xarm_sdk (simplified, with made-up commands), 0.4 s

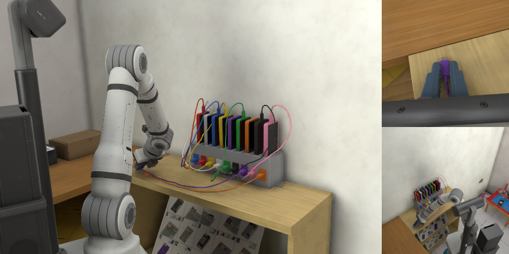R 321 471 24, -13 75 -65, 99 16 0, 12. Camera -184 -921 532, 45 86 -24, 88 -47 -4
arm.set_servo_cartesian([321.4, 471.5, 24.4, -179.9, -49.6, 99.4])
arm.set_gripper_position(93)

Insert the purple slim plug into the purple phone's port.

arm.set_servo_cartesian([286.5, 414.6, 73.2, -179.2, -34.6, 97.3])
arm.set_gripper_position(0)
